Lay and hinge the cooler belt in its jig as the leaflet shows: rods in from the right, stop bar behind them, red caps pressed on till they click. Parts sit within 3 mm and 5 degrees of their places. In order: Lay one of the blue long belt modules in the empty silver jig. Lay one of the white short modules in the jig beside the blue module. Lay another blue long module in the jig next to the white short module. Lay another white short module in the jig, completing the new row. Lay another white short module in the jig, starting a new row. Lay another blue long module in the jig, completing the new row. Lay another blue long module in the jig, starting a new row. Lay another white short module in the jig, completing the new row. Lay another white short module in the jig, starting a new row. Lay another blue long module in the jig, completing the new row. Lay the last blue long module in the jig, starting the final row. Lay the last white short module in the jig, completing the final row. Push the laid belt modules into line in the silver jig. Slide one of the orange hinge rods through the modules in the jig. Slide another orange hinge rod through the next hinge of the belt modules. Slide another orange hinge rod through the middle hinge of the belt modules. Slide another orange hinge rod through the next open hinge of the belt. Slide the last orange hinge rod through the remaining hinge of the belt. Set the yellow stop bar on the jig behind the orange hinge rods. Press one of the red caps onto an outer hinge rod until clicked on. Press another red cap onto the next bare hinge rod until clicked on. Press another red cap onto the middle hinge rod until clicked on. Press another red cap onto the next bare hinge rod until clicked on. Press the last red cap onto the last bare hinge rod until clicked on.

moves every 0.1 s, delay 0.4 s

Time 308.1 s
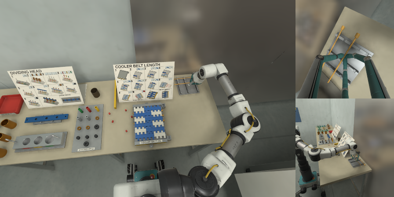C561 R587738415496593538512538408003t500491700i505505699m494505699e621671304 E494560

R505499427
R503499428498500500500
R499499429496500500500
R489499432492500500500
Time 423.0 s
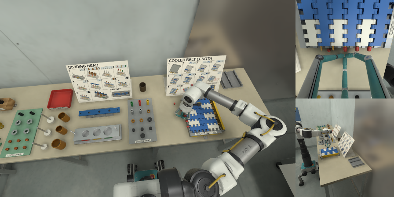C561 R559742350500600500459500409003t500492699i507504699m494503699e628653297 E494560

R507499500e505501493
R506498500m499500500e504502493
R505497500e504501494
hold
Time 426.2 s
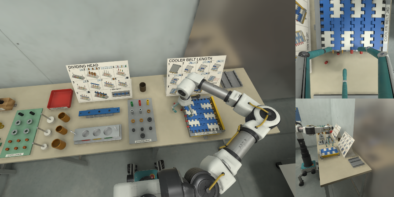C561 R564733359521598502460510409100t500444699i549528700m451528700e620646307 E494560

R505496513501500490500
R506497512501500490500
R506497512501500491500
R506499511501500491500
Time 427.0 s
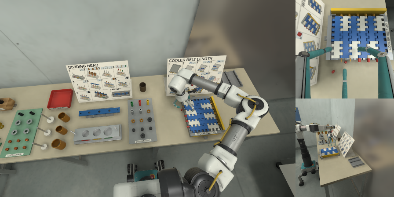C561 R569731368542591504464521409100t500444699i549528700m451528700e610642317 E494560

hold
R500500499
hold
hold
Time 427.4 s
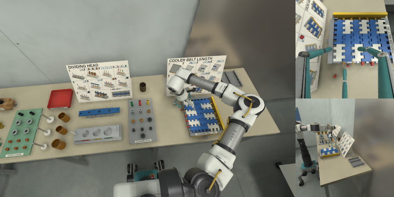C561 R572733370546588505465523409100t500444699i549528700m451528700e608643318 E494560

hold
R501502499
R504506498
R506511498
R506513499
R505512499
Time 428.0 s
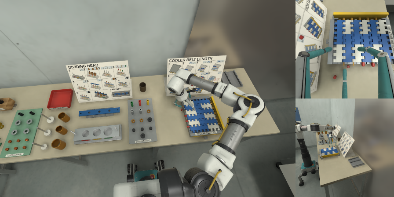C561 R572733370547588505465524409100t500444699i549528700m451528700e608643318 E494560

R504511499
R504509499
R503507498
R501504497
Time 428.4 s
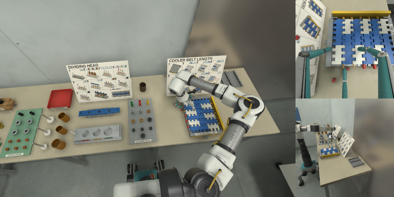C561 R574737370546588505465523409100t500444699i549528700m451528700e609645317 E494560

R500501494
R500499492
R500499490
R500499489
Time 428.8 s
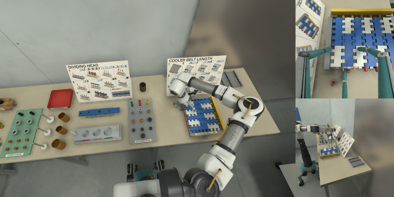C561 R576740370547588505465524409100t500444699i549528700m451528700e610646317 E494560

R500499489
R499498489
R498498489
R495499490
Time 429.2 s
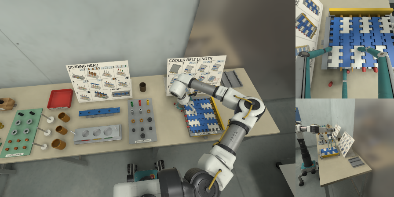C561 R576741367546588505465524410100t500444699i549528700m451528700e611647316 E494560

R493499490
R491499491e497497502
R490499491e497498503
R489498491
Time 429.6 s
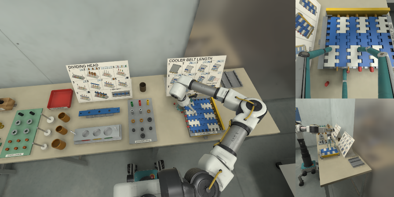C561 R575740364546588505465524409100t500444699i549528700m451528700e612647315 E494560

R489498491
R489498491
R489499491
R489499492
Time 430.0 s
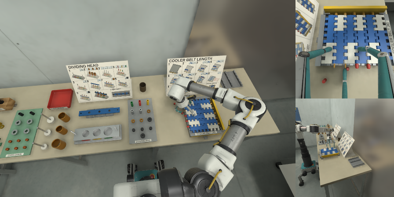C561 R573741361547588505465524409100t500444699i549528700m451528700e611646316 E494560

R491498494
R494495497
R497491501
R496483506
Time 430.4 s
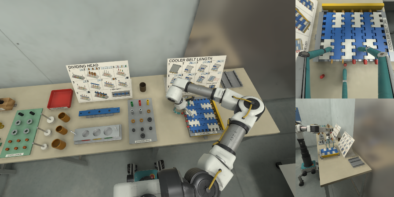C561 R569741359547588505465524409100t500444699i549528700m451528700e610646317 E494560

R493477511
R490475513
R489478512
R492485508
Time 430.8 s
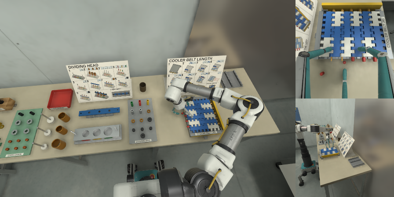C561 R568738359546588505465524409100t500444699i549528700m451528700e609645318 E494560

R495491504
hold
R499497500
hold
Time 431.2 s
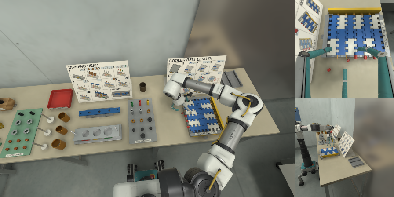C561 R565731363546588505465524409100t500444699i549528700m451528700e607643319 E494560

hold
hold
R500499498500504501500
R500499497500510501500
R501499496501516502500
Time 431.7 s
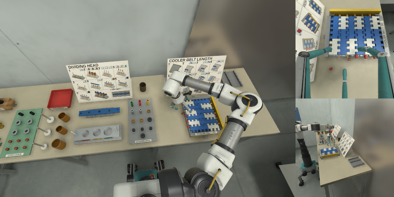C561 R565731364547588505465524409100t500444699i549528700m451528700e606642320 E494560

R502499496501520502500
R503499495500522503500e503503498
R503499495500522502500
R503500495500522501500
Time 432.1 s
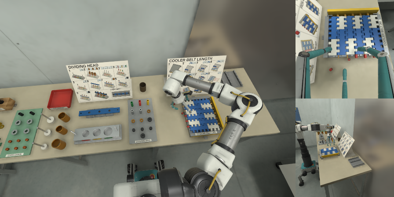C561 R565731363546589501457523413100t500444699i549528700m451528700e606643320 E494560

R502500495500522501500
R502500495499523500500
R503499495499523500500
R503499495499523498500
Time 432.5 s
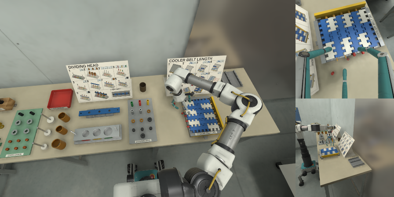C561 R566731361542590490436522427100t500444699i549528700m451528700e607644320 E494560

R503500495499522498500
R503501495499521497500
R504503495499520497500
R505507494499515498500
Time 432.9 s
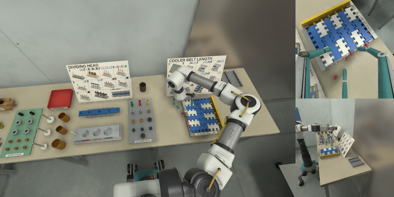C561 R567731359538590479419522446100t500444699i549528700m451528700e607646320 E494560

R507512493499509499500
R508514492
R509515492
R508513492
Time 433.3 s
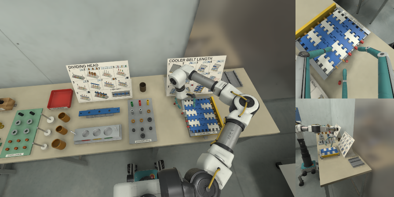C561 R568732357535588469409524465100t500444699i549528700m451528700e607648320 E494560

R507512493
R505509495
R503507496
R502504495
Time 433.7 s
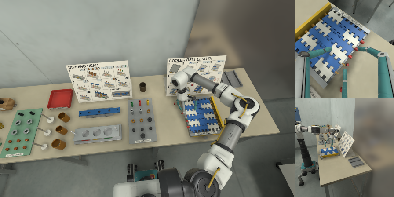C561 R571737355534588467408524468100t500444699i549528700m451528700e609650319 E494560

R501501493
R500499492
R500499490
R500499490e504497496
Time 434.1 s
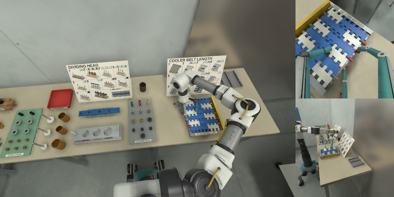C561 R573741353534588467408524468100t500444699i549528700m451528700e610651318 E494560

R500499489
R499499489
R498499489
R496499490
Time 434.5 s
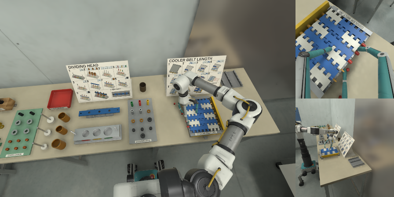C561 R573741351534588468408524468099t500444699i549528700m452528699e612652316 E494560

R494499490
R492499490500501500500
R490499490500502500500m499501500
R490499490500503500500
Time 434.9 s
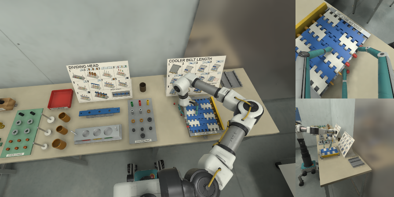C561 R573742348534588468408524468099t500444699i549528700m452528699e613651315 E494560

R489499490500504500500
R489499490500504500500
R489499490500504500500m499502500
R489499489500504500500
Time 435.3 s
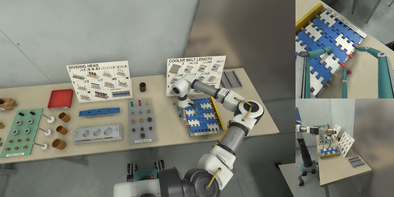C561 R570742345533588467408524470100t500444699i549528700m451528699e613652316 E494560

R489499489500504500500
R489499489500504500500
R488499490
R487499490500503500500
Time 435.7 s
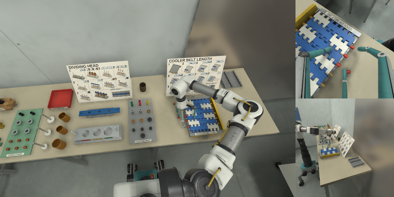C561 R567742342532588466406524474100t500444699i549528700m451528699e612652316 E494560

R487499489500503500500
R487499489500503500500
R487499489499503500500
R487499490
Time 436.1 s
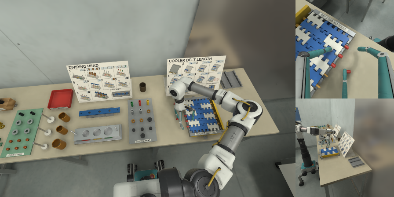C561 R563742339530589465405524478100t500444699i549528700m451528699e612653316 E494560

R487499490500503500500
R488499489
R488499489500503500500
R489499490m499501500
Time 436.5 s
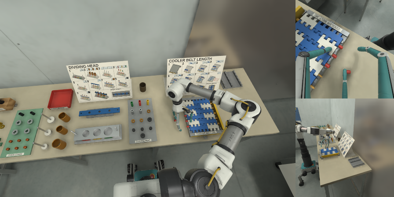C561 R559742336529588463405523481100t500444699i549528700m451528699e611653317 E494560

R490499492500502500500
R493498495
R497496498500501500500
R500492501m499500500
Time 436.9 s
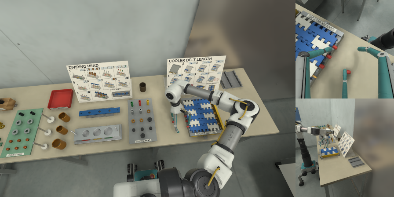C561 R555742332528588463404524484100t500444699i549528700m451529699e610654318 E494560

R502487503500499501500m500499500
R502483503500497504500
R501481503501493508500t500503500i498499500m503498500
R500484503501489514500t500509500i493496500m507496500
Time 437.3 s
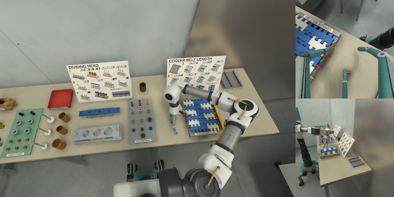C561 R554741332528588462404523485101t500444699i549528700m451529699e610654318 E494560

R498489503503484519500t500512500i490494500m511494500
R498494503504481523500t500512500i490494500m511494500
R497498503505479524500t500512500i490494500m510494500
R497499503507478524500t500512500i490494500m510494500
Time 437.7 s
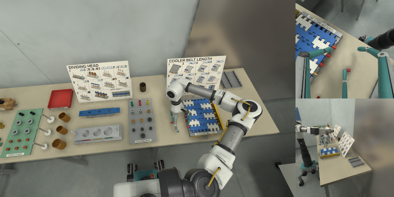C561 R554736333523591465404516479094t500447699i546527700m453527699e613652315 E494560

R497499503508477524500t500512500i489494500m510494500
R497499504510477524500t500512500i489494500m510494500
R497499503511477523500t500512500i489493500m510494500
R497500503512477523500t500511500i489493500m510494500
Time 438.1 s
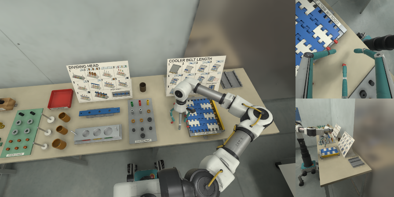C561 R552735335505596472410492457063t500464699i533519700m466519699e622653306 E494560

R497500503513477522500t500505500i495497500m509495500
R497500503514477521500t500503500i495497500m504498500
R497501503515478520500t500502499i496498499m502499499
R497504503514481517500t500507498i491495497m506497498
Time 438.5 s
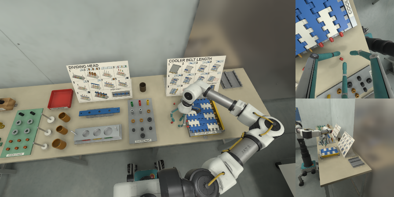C561 R550735337485597483429477433032t500479700i520511700m479512699e630656294 E494560

R498507502512485514500t500501500i499500500m501499500
R498507501509491509500t500498501i502501501m500500501
R498506500505495505500
R498504499
